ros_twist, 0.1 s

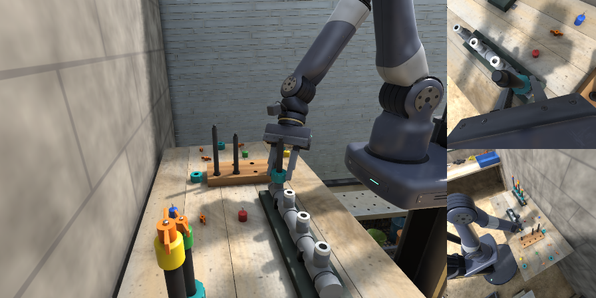R 448 102 95, 32 46 -83, 82 -58 0, 37. Base. Camera 628 636 401, -7 -92 -39, -99 10 -4

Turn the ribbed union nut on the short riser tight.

twist: {linear: {x: 0.000, y: 0.000, z: 0.000}, angular: {x: 0.03, y: 0.00, z: -0.04}}
gripper: {position: 0.049}
cmd_vel: {linear: {x: 0.000, y: 0.000}, angular: {z: 0.00}}
